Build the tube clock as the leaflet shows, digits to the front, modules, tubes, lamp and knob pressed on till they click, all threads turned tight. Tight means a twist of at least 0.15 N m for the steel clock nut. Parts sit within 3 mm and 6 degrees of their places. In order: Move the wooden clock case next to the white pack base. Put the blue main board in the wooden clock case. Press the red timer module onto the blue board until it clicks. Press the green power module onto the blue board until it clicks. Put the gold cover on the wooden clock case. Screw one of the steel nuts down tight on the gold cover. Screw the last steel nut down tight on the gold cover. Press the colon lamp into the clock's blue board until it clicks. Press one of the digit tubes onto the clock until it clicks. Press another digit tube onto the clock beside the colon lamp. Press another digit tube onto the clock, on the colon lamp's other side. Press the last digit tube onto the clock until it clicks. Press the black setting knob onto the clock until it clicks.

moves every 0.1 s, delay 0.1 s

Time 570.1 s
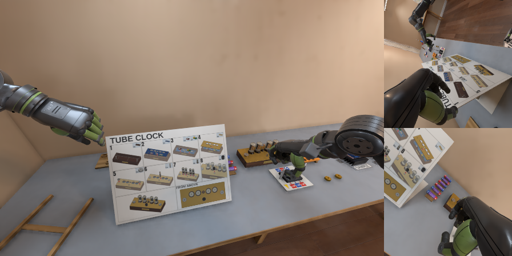C531 R574586330501600500468501595017t517524606i517570608m506544574r490541566l478539560e630557252 L430560330505591540401500514018t515476624i515430626m507456574r490460566l479461559e373555265

hold
hold
L485494503
L470490507501500500500
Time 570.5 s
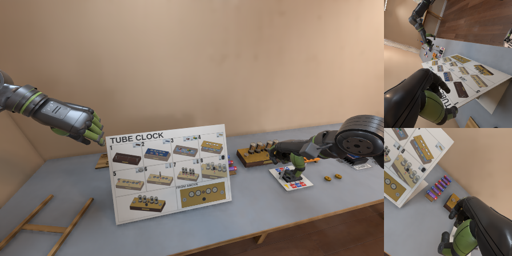C531 R574586330501600500468501595017t517524606i517570608m506544574r490541566l478539560e630557252 L430560330505591540401500514018t515476624i515430626m507456574r490460566l479461559e373555265

L462493514
L461500521502500500500
L471514528
L482526533500500501500
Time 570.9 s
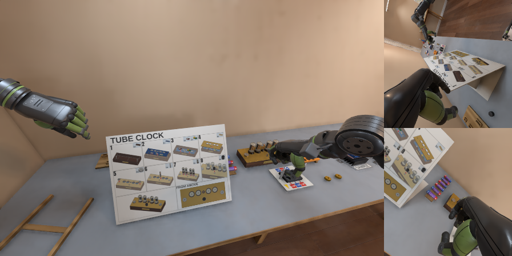C531 R574586330501600500468501595017t517524606i517570608m506544574r490541566l478539560e630557252 L415558337506591542401500514018t515476624i515430626m507456574r490460566l479461559e373556266

L491535532
L495541527
L499545517
L503547509
